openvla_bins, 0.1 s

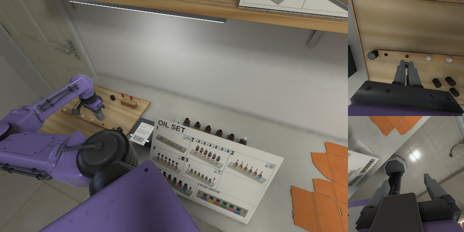R 376 301 134, 0 64 77, 60 61 -51, 94. L -385 5 780, 0 64 77, -88 -36 31, 10. Base. Head 53 50. Camera 1539, 0 -64 -77

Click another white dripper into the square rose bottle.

128 128 128 128 128 128 255 143 114 123 128 152 156 0 128 128 128 128 128
